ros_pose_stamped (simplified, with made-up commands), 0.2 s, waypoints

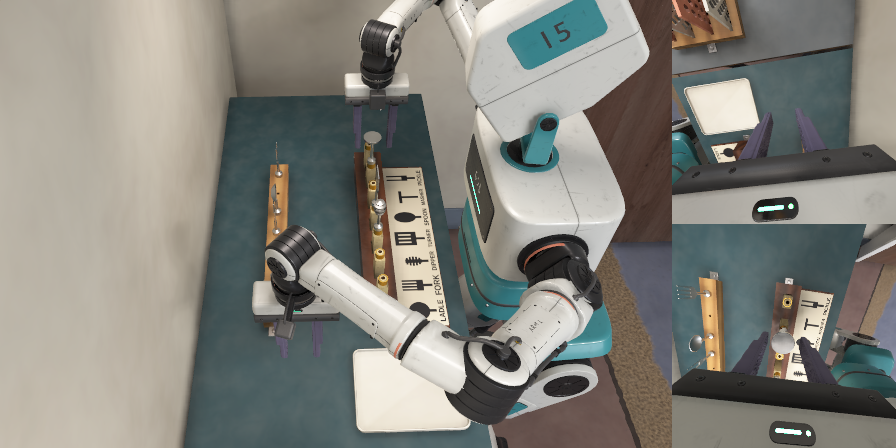R 320 -241 190, 0 -1 -100, -100 1 0, 58. L 480 270 179, 0 0 -100, 100 0 0, 43. Base. Camera 438 804 1106, -2 -66 -75, -100 3 0
right_pose: {position: {x: 0.3204, y: -0.2410, z: 0.1895}, orientation: {x: 0.705, y: -0.709, z: 0.002, w: 0.003}}
right_gripper: {position: 0.0581}
left_pose: {position: {x: 0.4798, y: 0.2698, z: 0.1794}, orientation: {x: 0.709, y: 0.706, z: 0.000, w: 0.002}}
left_gripper: {position: 0.0427}
base: {forward: 0.0000, left: 0.0000, turn_left: 0.000}

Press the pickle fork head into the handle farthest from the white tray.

right_pose: {position: {x: 0.3214, y: -0.2410, z: 0.1904}, orientation: {x: 0.705, y: -0.709, z: 0.000, w: 0.004}}
left_pose: {position: {x: 0.4799, y: 0.2698, z: 0.1792}, orientation: {x: 0.709, y: 0.706, z: 0.000, w: 0.002}}
